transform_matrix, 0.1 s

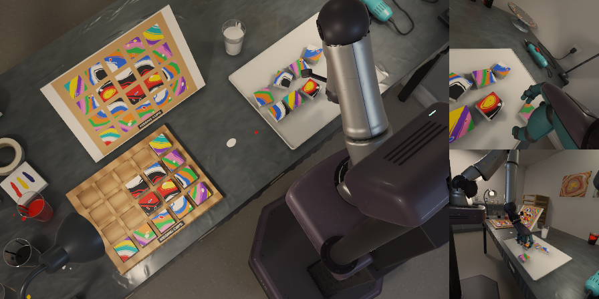R 364 -172 70, 0 0 -100, 57 -82 0, 58, tips 15 10 124, 24 84 126, 6 83 126, -10 40 66, -21 39 59. Base. Camera -64 463 1448, 29 -17 -94, -51 -86 0
matrix: 0.823 0.568 0.000 0.364 0.568 -0.823 0.003 -0.172 0.001 -0.002 -1.000 0.070; gripper: 0.058; thumb: 0.015 0.010 0.124; index: 0.024 0.084 0.126; middle: 0.006 0.083 0.126; ring: -0.010 0.040 0.066; little: -0.021 0.039 0.059
base: 0.000 0.000 0.000

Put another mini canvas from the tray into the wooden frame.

matrix: 0.898 0.440 -0.001 0.352 0.440 -0.898 0.002 -0.213 0.000 -0.003 -1.000 0.065; gripper: 0.059; index: 0.024 0.083 0.126
